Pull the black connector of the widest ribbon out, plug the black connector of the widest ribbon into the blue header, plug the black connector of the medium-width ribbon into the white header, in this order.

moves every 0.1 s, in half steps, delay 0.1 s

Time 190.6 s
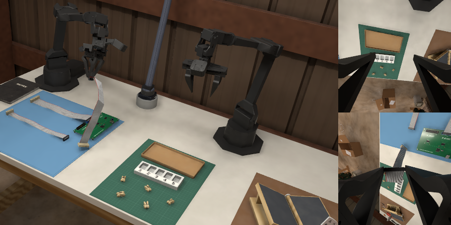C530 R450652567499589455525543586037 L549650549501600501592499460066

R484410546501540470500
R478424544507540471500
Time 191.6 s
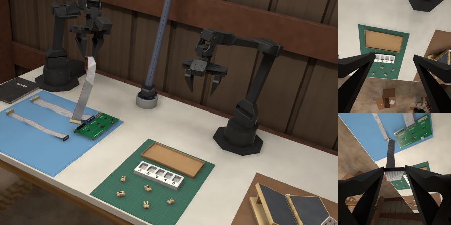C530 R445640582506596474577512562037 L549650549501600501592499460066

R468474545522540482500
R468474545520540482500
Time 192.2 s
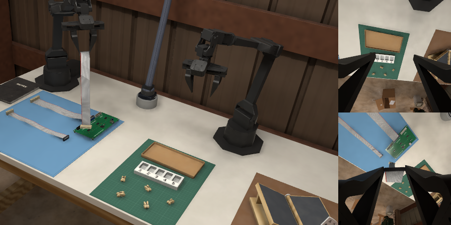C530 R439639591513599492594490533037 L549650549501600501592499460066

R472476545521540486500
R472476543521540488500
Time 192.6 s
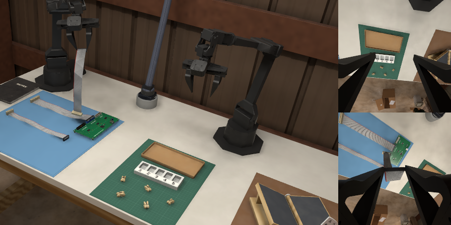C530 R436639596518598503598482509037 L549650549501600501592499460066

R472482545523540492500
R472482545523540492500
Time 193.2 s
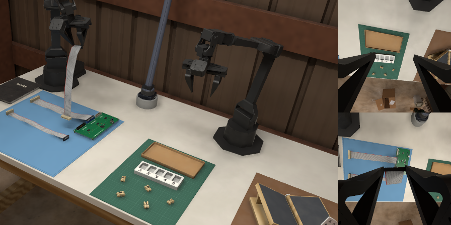C530 R430639604526595518594480471037 L549650549501600501592499460066

R476484542522542494500
R476486542522542494500
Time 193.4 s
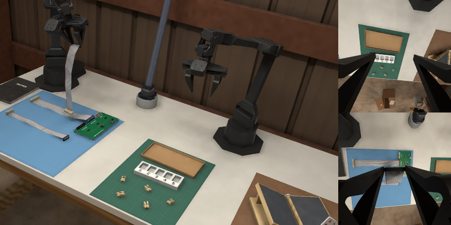C530 R429639607529593522590482459037 L549650549501600501592499460066

R478488540517540492500
R483488532511530493500
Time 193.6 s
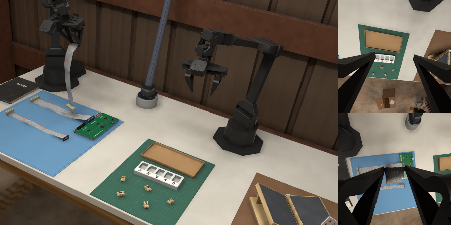C530 R427639610532591525584484448037 L549650549501600501592499460066

hold
hold
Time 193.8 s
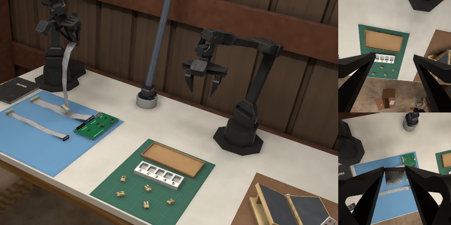C530 R425639612536590526578486439037 L549650549501600501592499460066

hold
hold
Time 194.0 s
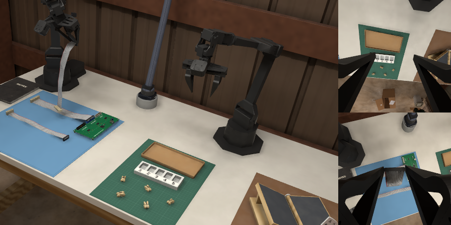C530 R425639613537589527576487437037 L549650549501600501592499460066

hold
hold
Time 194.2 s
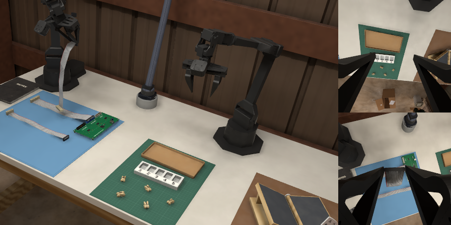C530 R425639613537589527576487437037 L549650549501600501592499460066

hold
hold
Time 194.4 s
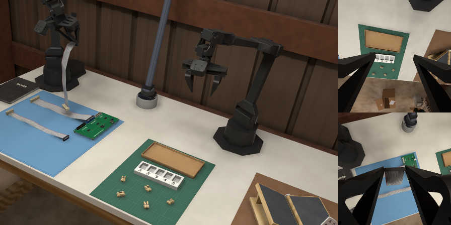C530 R425639613537589527576487437037 L549650549501600501592499460066

hold
hold
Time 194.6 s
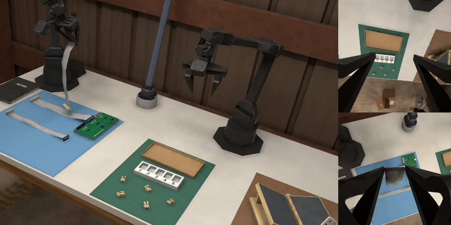C530 R425639613537589527576487437037 L549650549501600501592499460066

hold
hold
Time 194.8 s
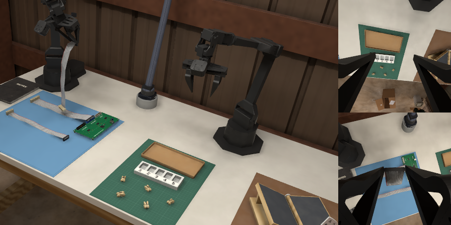C530 R425639613537589527576487437037 L549650549501600501592499460066

hold
R492486517502516498500
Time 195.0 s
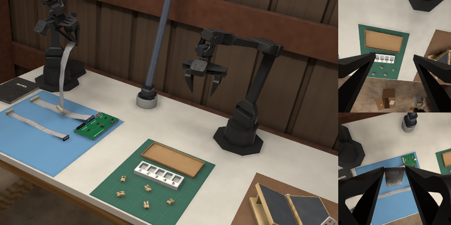C530 R425639613537589527576487437037 L549650549501600501592499460066

R484488528508530497500
R479490536512540495500
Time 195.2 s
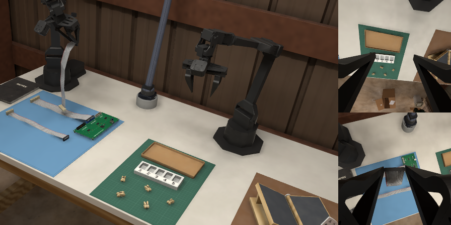C530 R425639613538589527575487436037 L549650549501600501592499460066

R478492540512544495500
R478494540511546493500
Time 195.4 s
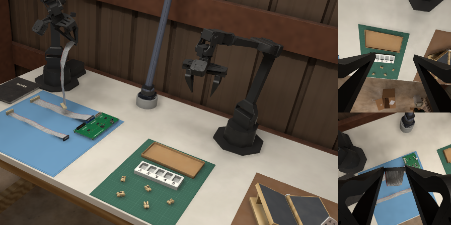C530 R424639615541587527568490427037 L549650549501600501592499460066

R480494540510548495500
R480496540508548495500
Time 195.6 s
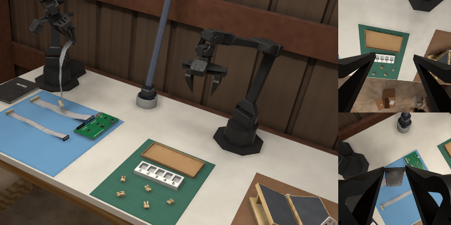C530 R422640618545586525558493419037 L549650549501600501592499460066

R480498540506548495500
R482500540504548496500
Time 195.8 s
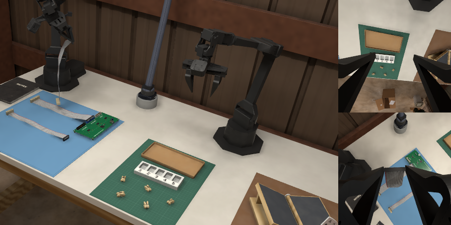C530 R420640621548585522547496412037 L549650549501600501592499460066

R481502538502550496500
R481504536502550498500
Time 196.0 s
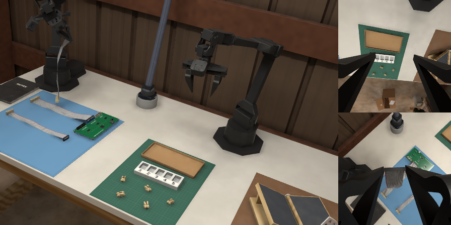C530 R419640623551584519538497408037 L549650549501600501592499460066

R481504534500550498500
R483508534500550498500
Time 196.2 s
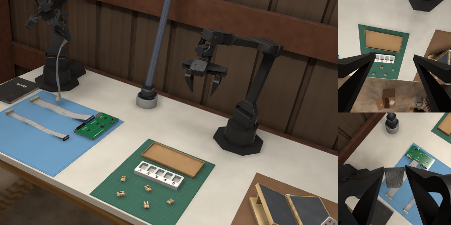C530 R417641626554584511521499402037 L549650549501600501592499460066

R485510532500550498500
R489516529500550498500
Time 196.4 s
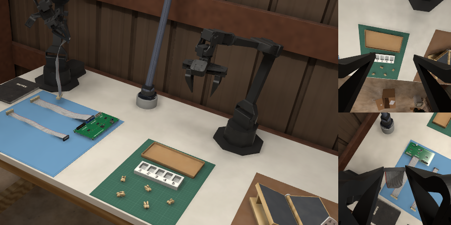C530 R416642629555584504508500400037 L549650549501600501592499460066

R494524523500550498500
R507538515498548500500
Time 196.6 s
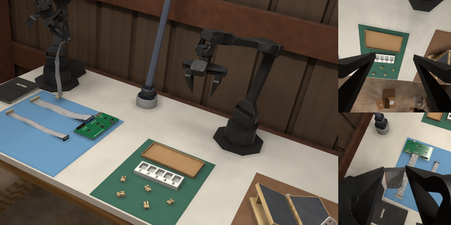C530 R415644631555583498494501400037 L549650549501600501592499460066

R524554504500544500500
R551574485500532500500
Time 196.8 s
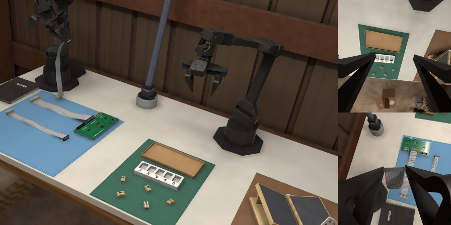C530 R414647633555583490479502402037 L549650549501600501592499460066

R571590469500520500500
R582600456500514500500
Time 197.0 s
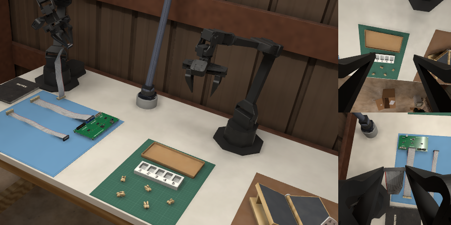C530 R417652632553583485468503405037 L549650549501600501592499460066

R586602452500510500500
R584602450498510500500
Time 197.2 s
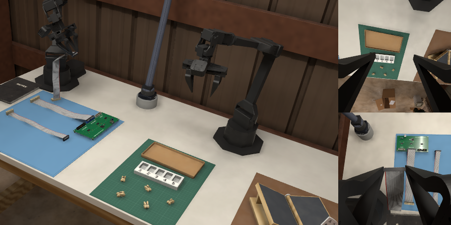C530 R424660629552584483464503407037 L549650549501600501592499460066

R584602448498510500500
R582604448498510500500
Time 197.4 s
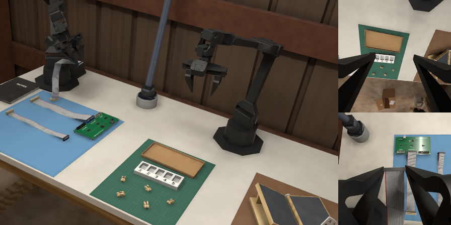C530 R430668625552584482462503408037 L549650549501600501592499460066

R578606451498508500500
R572612453498506500500
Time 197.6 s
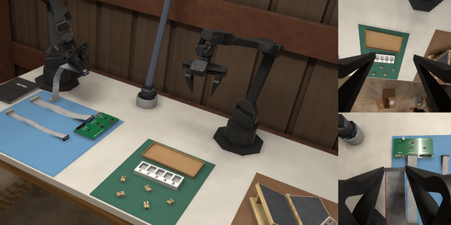C530 R437677621551584480459503409037 L549650549501600501592499460066

R566616456
R560622458
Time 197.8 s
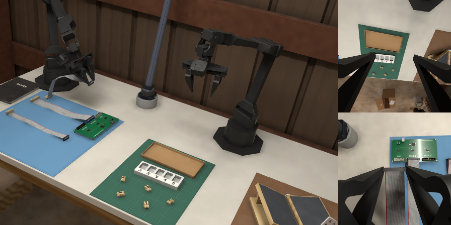C530 R443686617550584479458503410037 L549650549501600501592499460066

R555618463
R538594472
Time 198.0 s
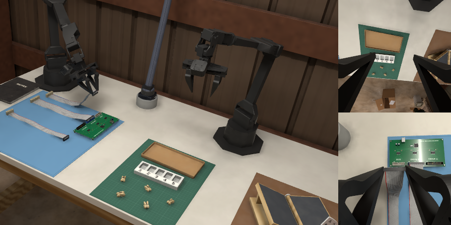C530 R447696614550584479457503410037 L549650549501600501592499460066

R525564484
R511538493
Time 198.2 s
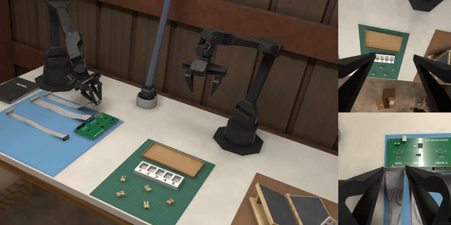C530 R451705611550584479457502410037 L549650549501600501592499460066

R508524497
hold
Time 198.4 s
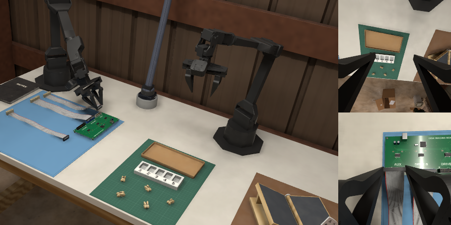C530 R452709610550584479457503410037 L549650549501600501592499460066

R506504499
hold
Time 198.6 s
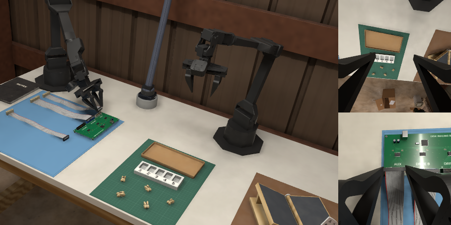C530 R452711610550584479456503410037 L549650549501600501592499460066

hold
hold
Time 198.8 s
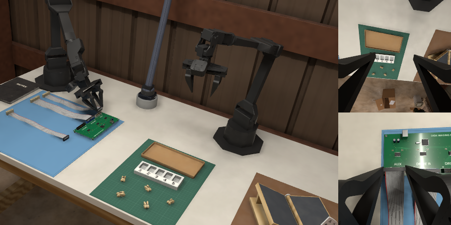C530 R452711610550584479456503410037 L549650549501600501592499460066

R502502496498502502500
R499508492496504504500
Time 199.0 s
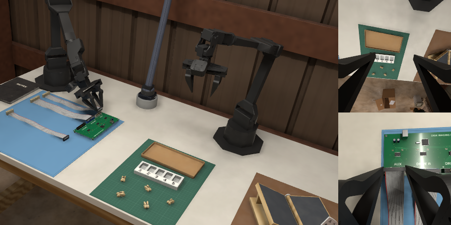C530 R452711610550584479456503410037 L549650549501600501592499460066

R499508492496504504500
R501502494
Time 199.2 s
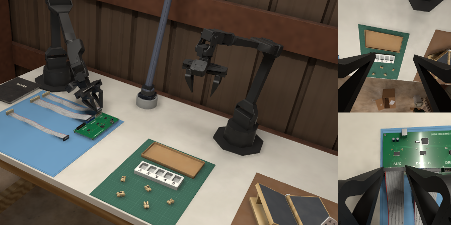C530 R451712609548585478455502411037 L549650549501600501592499460066

hold
hold
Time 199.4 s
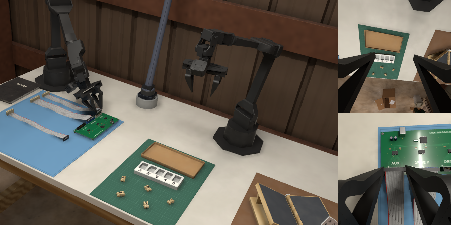C530 R451713609547585477454501411037 L549650549501600501592499460066

hold
hold
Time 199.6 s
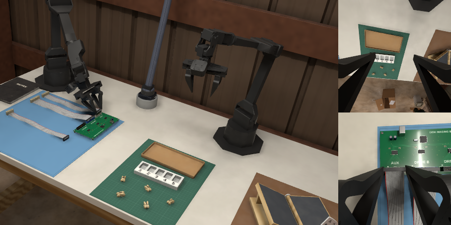C530 R451713609547585477454501411037 L549650549501600501592499460066

R500498496498502498500
R497502494
R495506494
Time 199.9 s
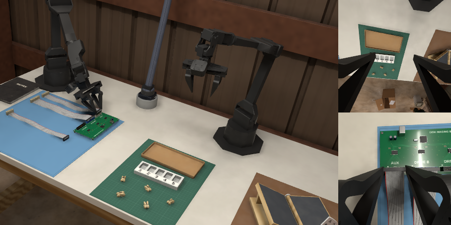C530 R451713609547585477454501411037 L549650549501600501592499460066

R495506494498502500500
hold
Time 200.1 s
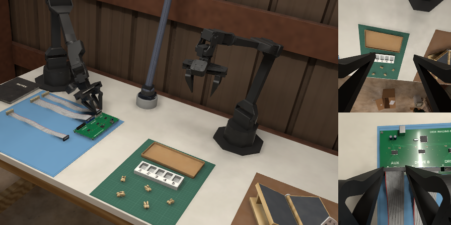C530 R451714609547585477454501411037 L549650549501600501592499460066

hold
R497500494
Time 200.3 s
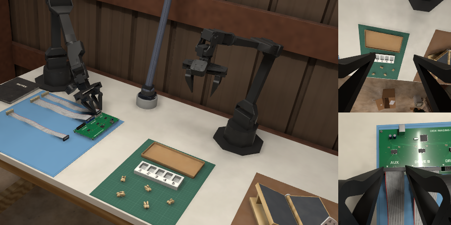C530 R451714609547585476454501411037 L549650549501600501592499460066

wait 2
R494512503502502502500
R491524509506500503500
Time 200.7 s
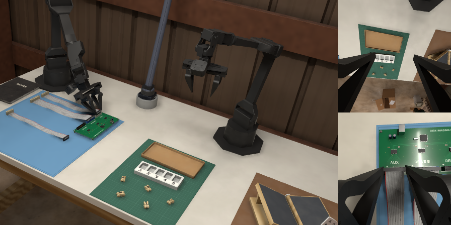C530 R451715609547585476454501411037 L549650549501600501592499460066

R488536517511500505500
R484542524513498507500
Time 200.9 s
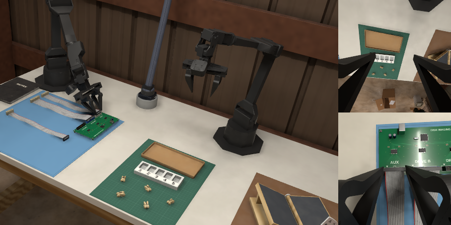C530 R451715609547585477454501411037 L549650549501600501592499460066

R477550528515498511500
R471556533517498512500
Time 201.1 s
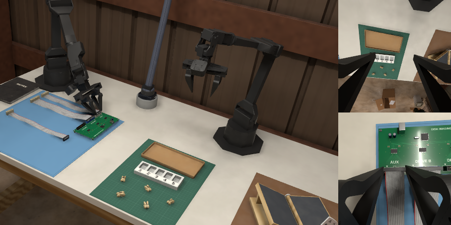C530 R451715609547585477454501411037 L549650549501600501592499460066

R475556534
R477550534515498511500
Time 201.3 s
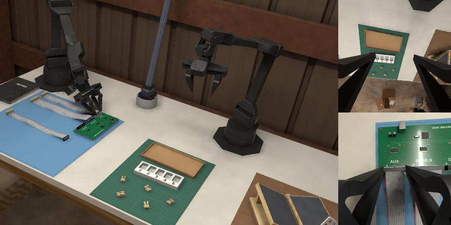C530 R451716609547585477454502411037 L549650549501600501592499460066

R475552534
R471554535517498512500
R473552533515498511500
R478542526513498509500
R491508509504500504500
R503476490494502497500
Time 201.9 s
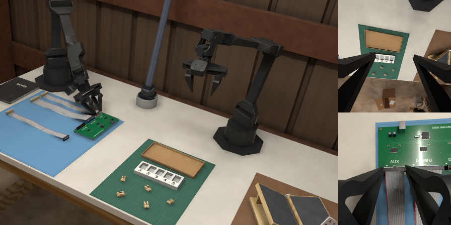C530 R451716609547585477454502411037 L549650549501600501592499460066

R506466483491502495500
R508464481
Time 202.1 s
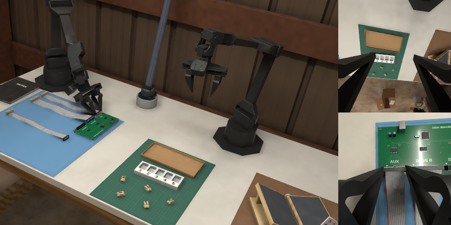C530 R451716609547585477454502411037 L549650549501600501592499460066

R507470485493500495500
R505478491494500497500
R505480491
R505480491496500496500
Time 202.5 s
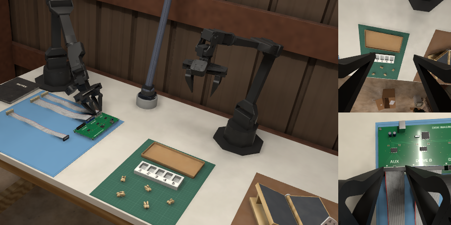C530 R451716609547586477454501411037 L549650549501600501592499460066

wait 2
R505480491496500496510
R503476492
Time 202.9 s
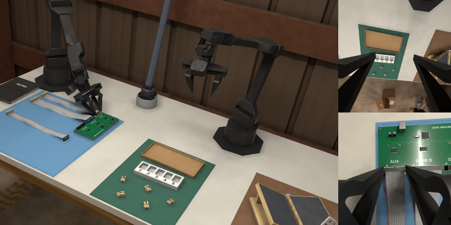C530 R451716609547586477454501411038 L549650549501600501592499460066

R503450488494502497500
R501418484
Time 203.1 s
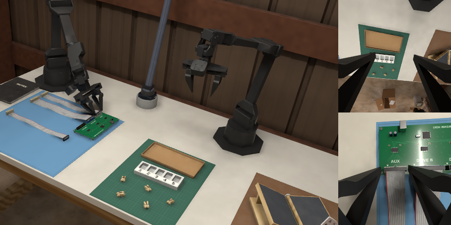C530 R451716609547586478454502411047 L549650549501600501592499460066

R495382486491502495500
R487362491
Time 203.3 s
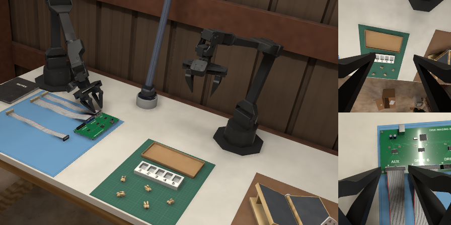C530 R450711609546586478453502412047 L549650549501600501592499460066

R478352498
R474356502
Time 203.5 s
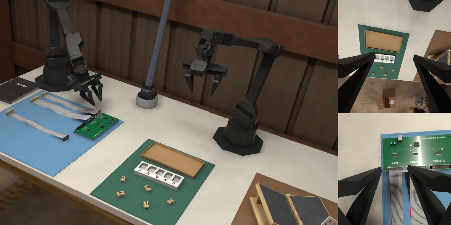C530 R449702609547585477453502412047 L549650549501600501592499460066

R480388502492500499500
hold
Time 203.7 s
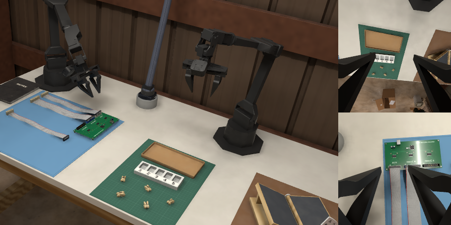C530 R447692610547585477453502412047 L549650549501600501592499460066

hold
R501470490494502497500
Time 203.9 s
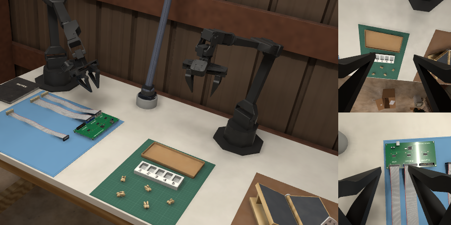C530 R446689611547585477454501411047 L549650549501600501592499460066

hold
hold
